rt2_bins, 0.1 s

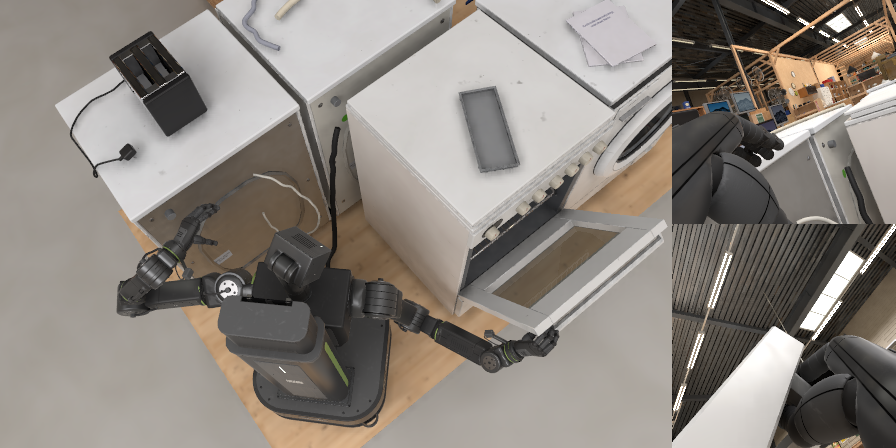R 73 -684 558, 73 -62 29, -56 -30 77, 0, tips 12 43 101, 18 43 104, 4 40 103, -11 50 102, -26 41 92. L 179 235 836, 53 -50 -68, -76 6 -64, 81, tips 13 10 103, 18 -89 104, 3 -90 105, -11 -90 102, -24 -88 86. Camera -406 -348 2170, 41 17 -89, 14 -98 -12

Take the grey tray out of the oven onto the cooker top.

0 138 138 138 120 136 128 255 128 128 128 128 128 128 128 128 128 128 128 128 127 128 128 128 128 128 128 128 128 0 128 128 128 128 128 128 128 128 128 128 128 128 128 128 128
